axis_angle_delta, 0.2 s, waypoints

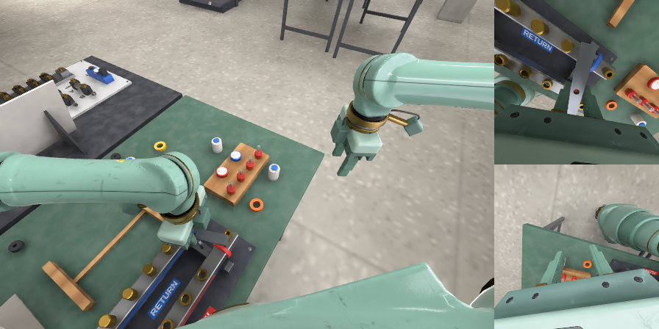R 371 -302 221, 1 0 -100, -97 26 -1, 48. L 309 56 144, 0 0 -100, 90 -44 0, 23. Base. Camera 106 -17 630, 59 -14 -79, -23 -97 0

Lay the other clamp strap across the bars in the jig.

right position: 0.0 0.0 0.0
left position: 0.0 0.1 -0.6; rotation: 0.00 0.00 -1.00 9.0; gripper: 0.0
base: 0.0 0.0 0.0
